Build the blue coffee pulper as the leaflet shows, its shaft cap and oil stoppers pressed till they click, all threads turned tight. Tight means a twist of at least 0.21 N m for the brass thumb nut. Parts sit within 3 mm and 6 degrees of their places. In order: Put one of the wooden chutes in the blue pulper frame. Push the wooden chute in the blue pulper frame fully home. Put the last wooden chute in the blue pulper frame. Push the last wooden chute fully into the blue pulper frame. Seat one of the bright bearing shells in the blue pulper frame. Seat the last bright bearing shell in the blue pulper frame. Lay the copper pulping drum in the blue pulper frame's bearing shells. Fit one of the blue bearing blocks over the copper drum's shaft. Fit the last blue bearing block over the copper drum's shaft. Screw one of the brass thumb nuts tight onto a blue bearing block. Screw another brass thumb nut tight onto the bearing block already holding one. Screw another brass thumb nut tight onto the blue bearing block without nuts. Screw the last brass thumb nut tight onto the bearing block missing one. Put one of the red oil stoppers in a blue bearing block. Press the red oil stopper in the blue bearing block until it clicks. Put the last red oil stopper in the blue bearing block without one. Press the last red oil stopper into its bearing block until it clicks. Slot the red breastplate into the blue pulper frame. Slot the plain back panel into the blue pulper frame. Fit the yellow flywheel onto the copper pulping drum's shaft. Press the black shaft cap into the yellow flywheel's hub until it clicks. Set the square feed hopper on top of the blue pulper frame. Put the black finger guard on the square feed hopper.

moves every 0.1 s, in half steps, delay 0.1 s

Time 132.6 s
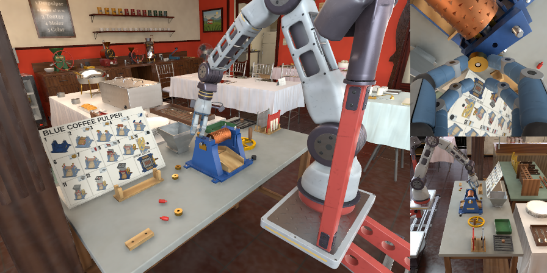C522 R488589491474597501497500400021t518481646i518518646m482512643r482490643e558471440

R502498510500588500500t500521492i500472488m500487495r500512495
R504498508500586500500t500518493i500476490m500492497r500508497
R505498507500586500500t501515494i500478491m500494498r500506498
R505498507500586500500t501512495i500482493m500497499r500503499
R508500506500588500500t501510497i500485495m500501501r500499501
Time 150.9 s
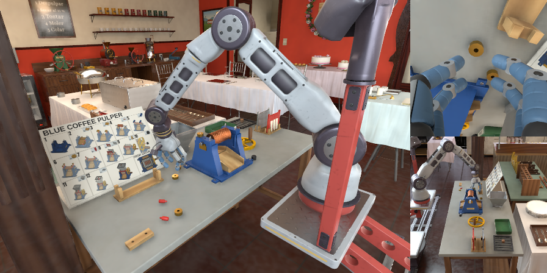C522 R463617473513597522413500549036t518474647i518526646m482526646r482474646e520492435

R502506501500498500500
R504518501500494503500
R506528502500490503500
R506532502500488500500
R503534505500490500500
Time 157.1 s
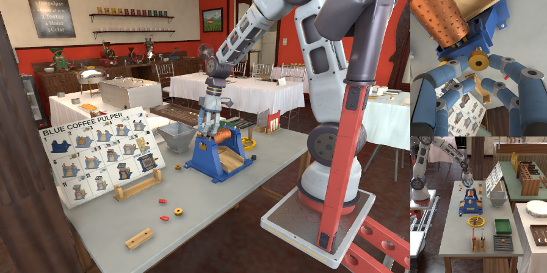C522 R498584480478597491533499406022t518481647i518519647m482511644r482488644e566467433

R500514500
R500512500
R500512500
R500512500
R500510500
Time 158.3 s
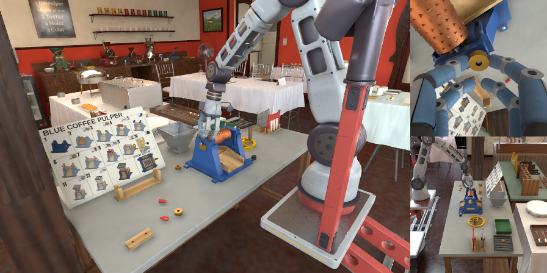C522 R498589479478597491533499406022t518482646i518519647m482510644r482488644e564468434

R501502506500562503500
R501500508502592504500m500500499r500500501
R501500508502596504500t501507498i499489497m500498499r500502500
R501502508500588503500t501509497i499488496m500495498r500505498
R502502507500584500500i499488496m500497499r500504498
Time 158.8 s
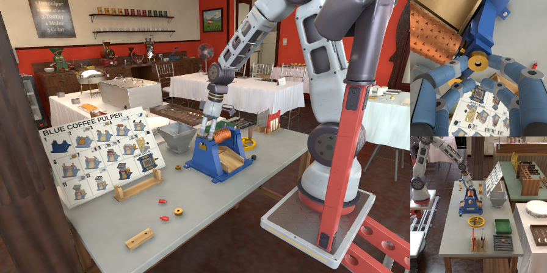C522 R498589481475597504482499402021t518481647i518519646m482510644r482488645e566466431

R505500507500582500500i499488496m500497499
R505500507500582500500i499488496
R506502505500582500500
R507502503498584499500i499489496
R507502503498586499500t500509497m500501500r500499500
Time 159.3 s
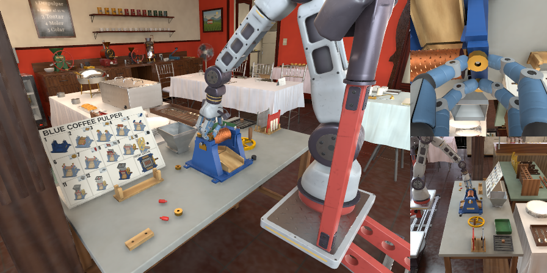C522 R499589484482597518427499432021t518481647i518518646m482507643r482491643e566466428

R509502502500592497500i500491497
R510500500501600498500t500508497
R511500499501608498500t500509497i500490497
R513502497500614500500t501510497i500488496m500498500r500502500
R511502493498620499500t501511496i500487495m500497499r500503499
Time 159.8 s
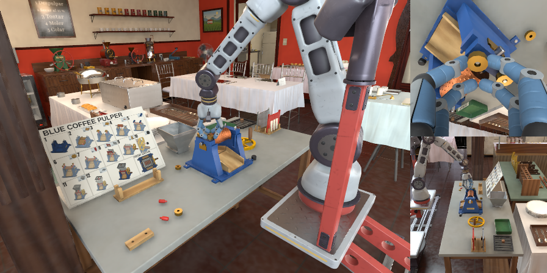C522 R502589485503597525401500514021t518481647i518518646m482507643r482490643e560467429

R510502490498622499500
R509502489498622499500t500510497i499488496m500499500r500501500
R506500487500622500500t500509497i499490496m500501500r500499500
R503500487500622497500t500508498i500490497m500502501r500499501
R501500486498622499500t501507498i500491497m500502501r500498501
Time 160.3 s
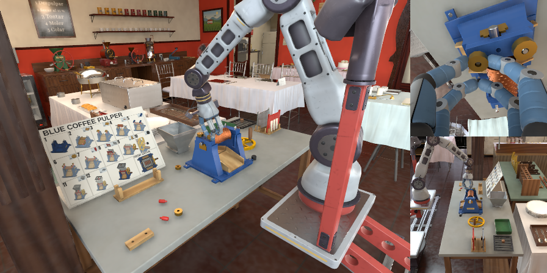C522 R505589482523597510461500592021t518482647i518519646m482506643r482492643e553471434

R498502486498622499500t501506498m500503501r500498501
R496500486500622500500i499492498m500503501r500497501
R492502488498622499500t500504498i499493498m500503501r500496501
R490500490498622499500m500503501
R488502493498622499500t500505498i500492497m500501500r500499500
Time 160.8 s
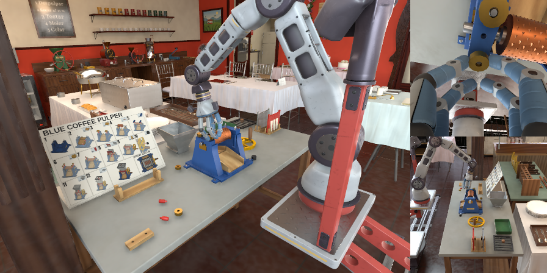C522 R505589478520597484561500580022t519482647i518520646m482510644r482488644e552473440

R487500494500622500500t500507498i500488497m500497499r500503499
R487500497500622500500t500511496i500483494m500492496r500509496
R487500500500620500500t500512496i500481493m500490496r500510496
R487500503500620500500t500510496i500483494m500494497r500506497
R487500503500620500500t500509497i500485495m500498500r500501500
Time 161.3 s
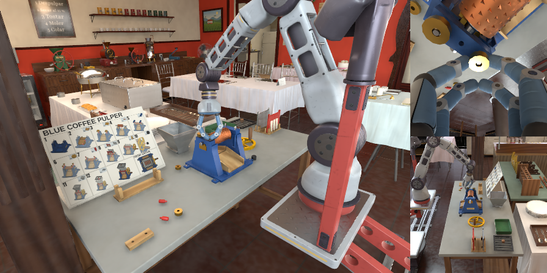C522 R501589477497596474599500487021t518482646i518519646m482506642r482493642e558472441

R491500505500604500500t500508498i500487496m500501501r500499501
R495500503500560500500t500507498i500488497m500502501r500498501
R497500500500522500500t500507498i500490497m500503501r500498501
Rt500505498i500493498m500505502r500495502
Rt500504499i500494499m500505502r500495502
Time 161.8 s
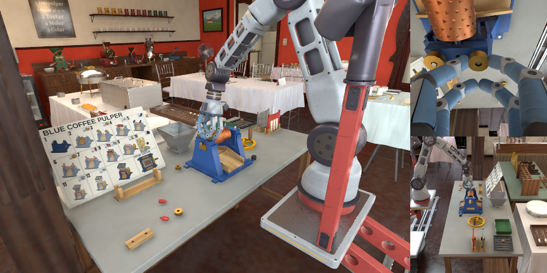C522 R499589478481596482568500427021t518482647i518519646m482507643r482491643e562469437

Rt500503499i500495499
Rt500502500i500498500m500499500r500501500
R501502498500496500500t500501500i500500499m500497499r500503499
R503498497500458500500t500499500m500498499
R508494493500412500500i500501500r500501499
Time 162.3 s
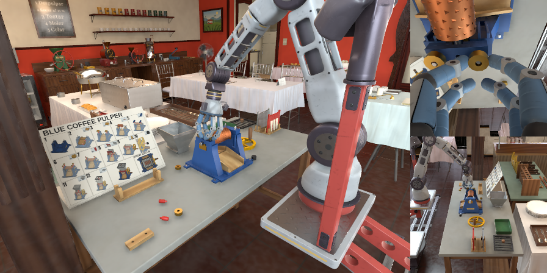C522 R499589478481596482568500427023t518481647i518520647m482510645r482488645e562469437

R509490495500380500500t500499499i500501500m500501499r500499499
R514488496500372500500t500498500i500502500m500503500r500497500
R513492500500370500500t500495500i500505500m500508501r500492501
R514496501499372502500t500497500m500511502r500490502
R513500506500372500500i500502500m500510502r500491502
